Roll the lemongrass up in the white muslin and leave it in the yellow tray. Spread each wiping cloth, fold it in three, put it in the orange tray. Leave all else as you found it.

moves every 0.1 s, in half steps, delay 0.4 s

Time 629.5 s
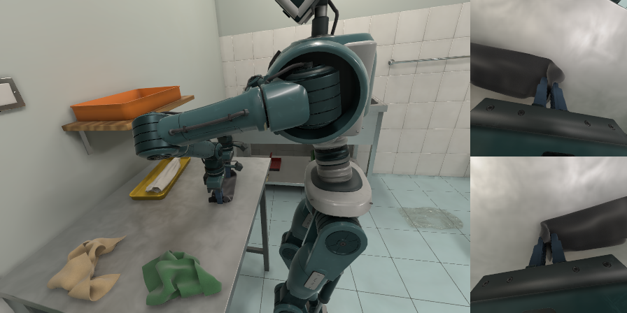C525 R479627466498600494488494401012e521538522 L472627420501600505487505401008e454535355

hold
hold
R503494501 L498488501
R503478501503502497500 L498472501
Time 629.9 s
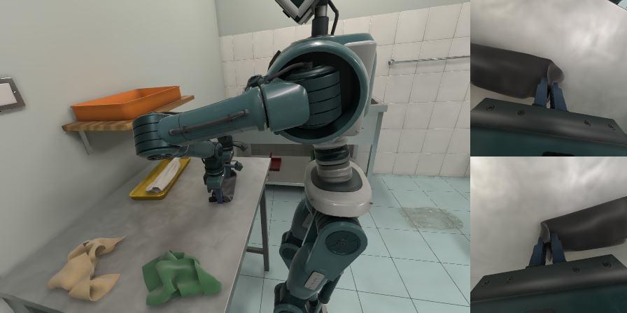C525 R479627466498600494488494401012e521538522 L472627421501600505487505401007e454535355

R501462502 L500456500500500500497
R503450501502502499497 L499448498500502500500
R498438501501502502500 L497438497
R495434498501504504497 L495434498499502504500
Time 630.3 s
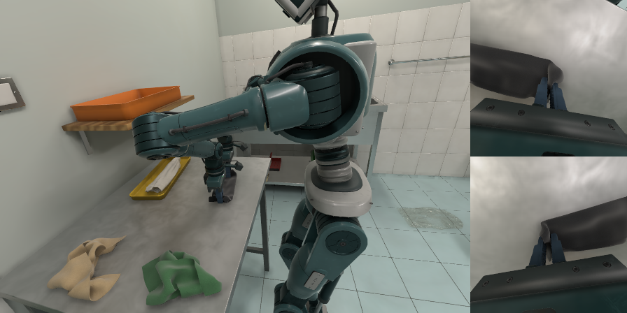C525 R479626466499600494488494401009e521537523 L472625421501600505487505401007e454533354

R490426495503504508500 L486426496501502508500
R487418494503504509500e506482504 L481420494502504512500e499440484
R485416493502504512500e504460505 L479416494503504514500
R485416493503502514500e498452501 L477414493503502514500
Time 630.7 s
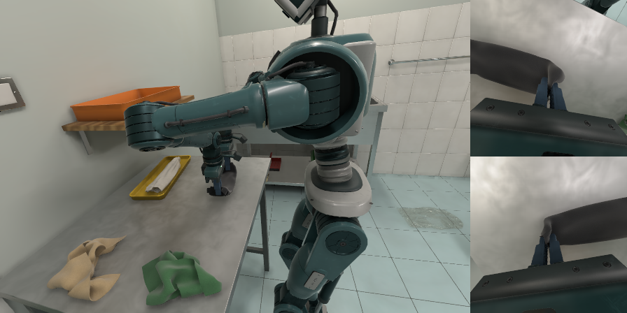C525 R479615466498600495486495401006e523531525 L471613420500600505486505401007e453526351

R482414491503502514500e499454503 L477414493503502514500
R482414491503504514500 L478414493502504512500
R483412493503504514500 L477412495503504514500
R485414493502504512500 L477416493503504514500
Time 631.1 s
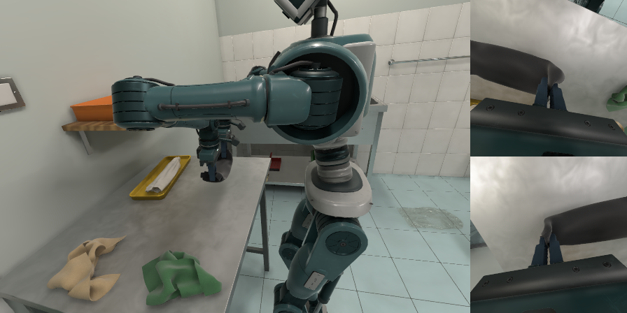C525 R476597465490599497483496402006e524523526 L467596419491599506483505402007e453512347

R482414491503504514500 L477414493503504514500
R482414491505502513500 L477412493503504514500
R483414493505502513500e497458492 L477412495503504516500
R479412494503504516500e499456490 L473414496504502518500
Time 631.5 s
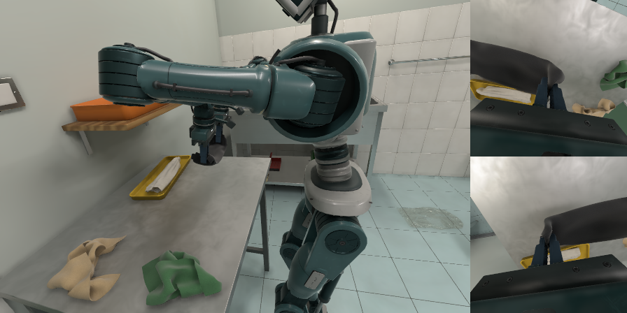C525 R472578463479598500481496402006e524515526 L462577417481598509480505402007e455501342

R475412494505504520500e499460490 L471414495504502518500e522456478
R473414495505502521500e496462489 L467412496505502520500e523458480
R473414496505502521500e498462488 L468412498505504521500e523462480
R473414496505504521500 L468414498506504523500
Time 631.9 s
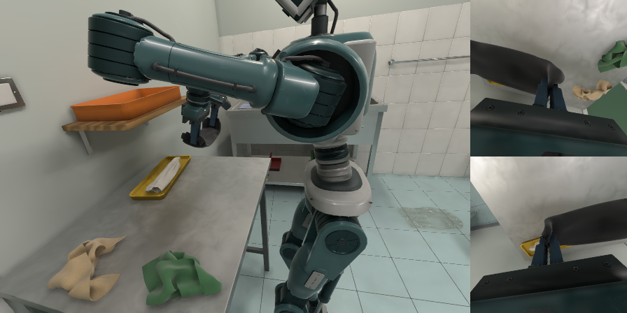C525 R468559461469595503480496402006e524507524 L457558416471595512477505403007e459492336

R473412496505504521500 L467414496505502521500
R473416496505502521500 L470416498505502521500
R476424498506502519500 L473424496505502520500
R478432497506502517500 L476432498506502517500
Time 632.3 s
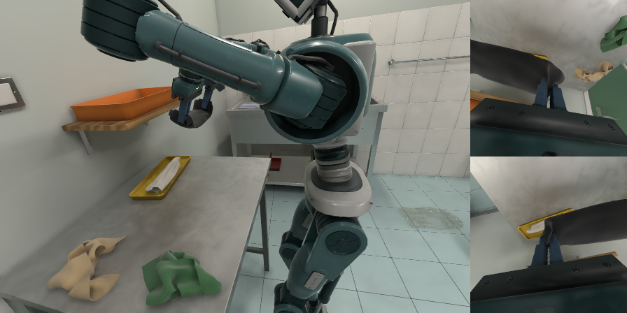C525 R462541460455589507478496402006e523499522 L451540415457589516474504404007e464484332

R482440496503502516500 L478442499505502513500e515482489
R484448497503502514500 L480448498503502514500e516482490
R487458500503502509500 L485458499502502512500e511486494
R489468499503502508500 L489468499503502508500e507492496
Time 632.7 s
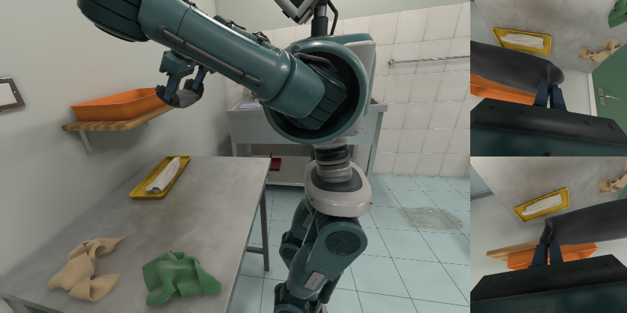C525 R457523460443581511477497403006e522493519 L445522415445581519472504404007e467480328

R494482500 L494484500501500504500
L497496499
hold
R500500500 L500500500
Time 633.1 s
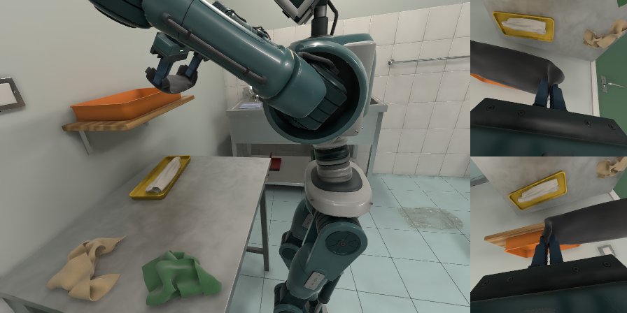C525 R454513459436576513476497403006e522489517 L441512414438575522470504405007e470477327

hold
hold
hold
B501498500
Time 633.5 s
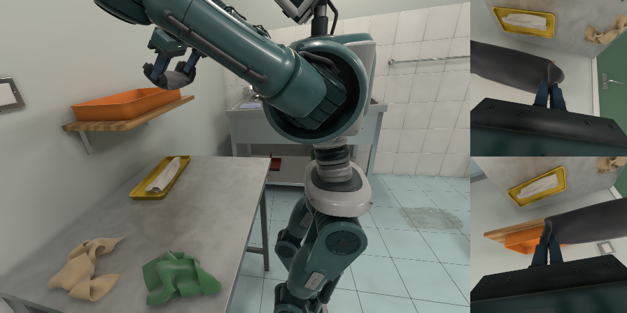C525 R453511459435575514476497403006e522489517 L440511414437575522471504404007e470476327

B501494500
B501487500
B501479500
B502473500
B502469500
B502467500
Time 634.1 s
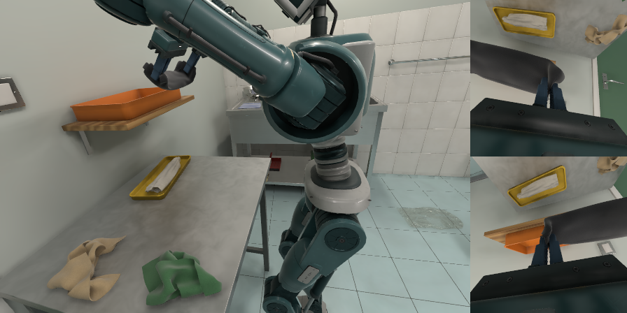C525 R453511461435575514476497403006e522489519 L440511416437575522471504404007e470476329

B502467500
B502468500
B502471500
B502475500
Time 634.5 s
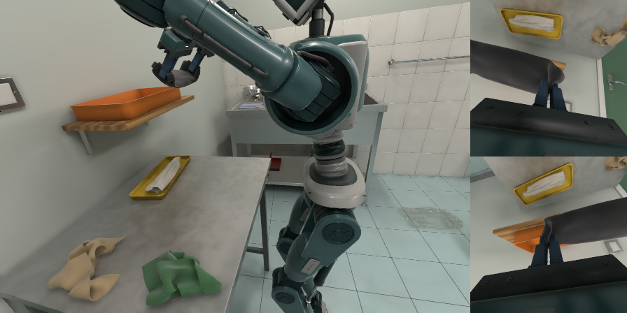C525 R456512474435575514476497403006e525489532 L443511429437575522471504404007e473476342

B502481500
B501489500
hold
hold
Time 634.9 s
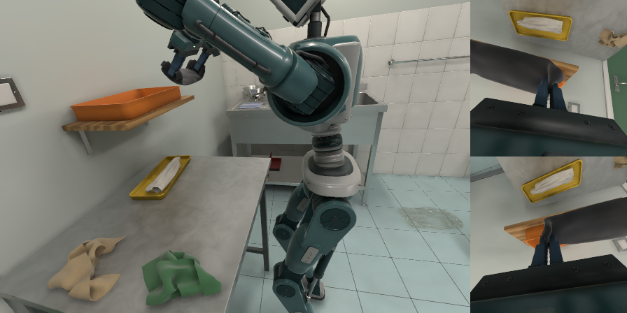C525 R459512487435575514476497403006e528489544 L446511442437575522471503404007e476476355

hold
hold
hold
R487500505 L487500505
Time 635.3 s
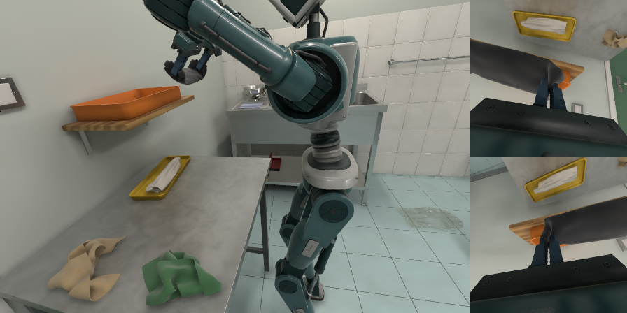C525 R459511489435575514476497403006e528489547 L446511444437575522471504404007e476476357

R471498508 L470498506
R459498510 L459498510
R451498512501500502500 L452498514501500502500
R444496515 L446498516
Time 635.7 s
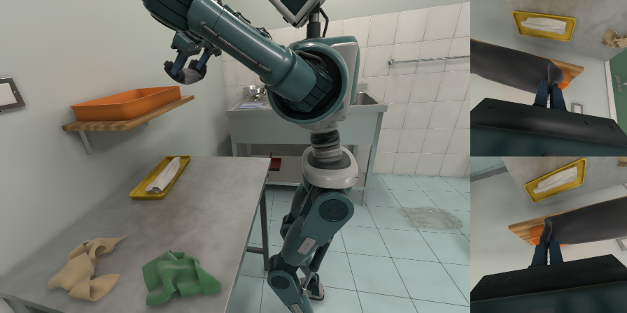C525 R458511489435575514476497403006e528489547 L445511445437575522471504404007e476477357

R440496516499500503500 L440498516501502504500
R432494517499500504500 L432498517e489508518
R427494521 L426496519
R425494521 L426494519501500502500
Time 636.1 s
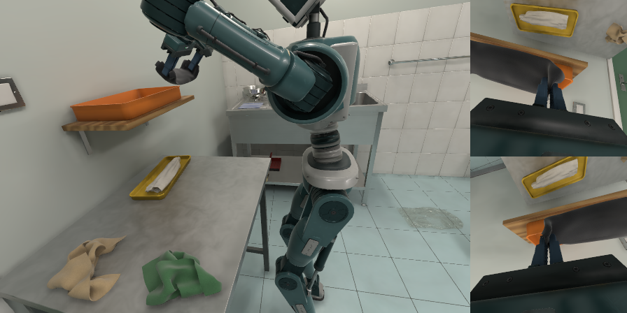C525 R448511492435574514476497403006e524490545 L435510447437574522471504404007e473479360

R427496521499500504500 L426496519501500504500
R426496519e475502477 L426498519
R426496519 L427498521501502504500
R426498519501500504500 L427502521
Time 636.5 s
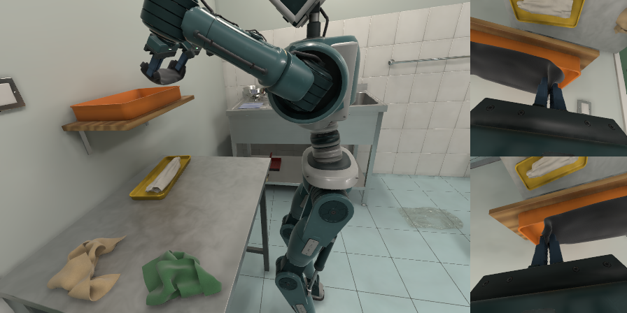C525 R433510496434574514476497403006e518491541 L420509451436573523470503405007e471481366

R427506521 L427506521501500504500
R427512523501500504500 L427510521501500504500e492516545
R426514523500500506500 L427514523501500504500
R427516523 L429516522501500504500
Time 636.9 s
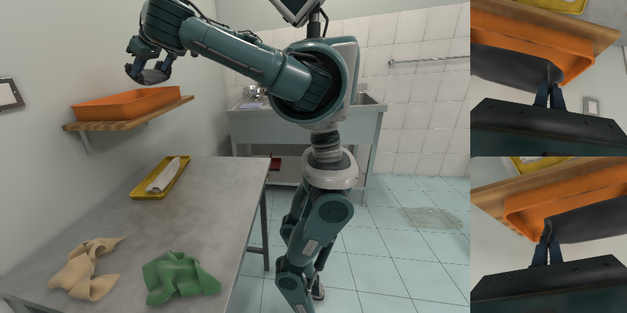C525 R417510500432572514476496403006e512492535 L404509455435572524469503405007e468485374

R429518520501500504500 L431518521501500504500
R436530518 L438530517501500504500
R446542514 L446542516
R458548512 L458550514
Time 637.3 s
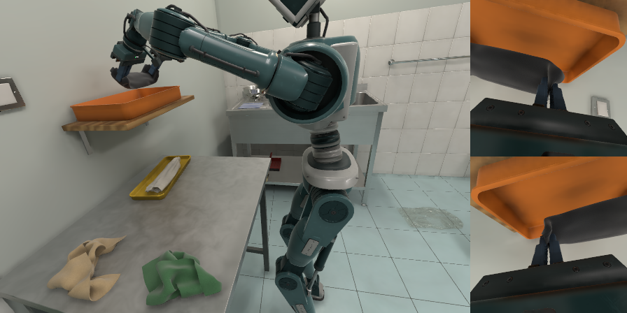C525 R401513504431571514477496403006e505496527 L389512459434571524470503405007e466490385

R466550512 L466550512
R472546510 L471546508
R475540507501502502500 L477538506
R480532505 L481532506
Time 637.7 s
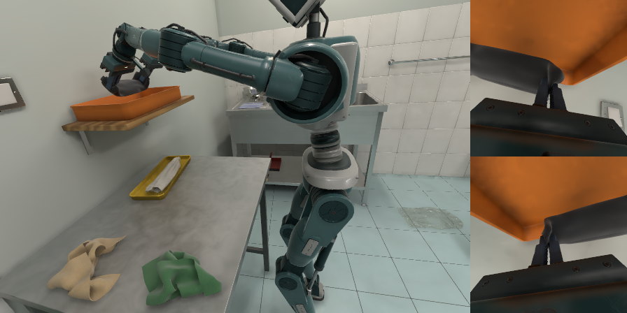C525 R389521507430570514477497403006e498501519 L377521463433570524470504405007e464497396

R487524505 L485524505
R492514503 L492514503
hold
hold
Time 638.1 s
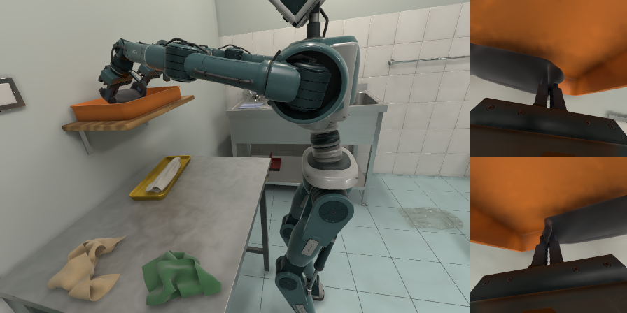C525 R384530509430570515476497403006e495506514 L372530464433570524470504405007e465503402

L500498500
hold
hold
hold
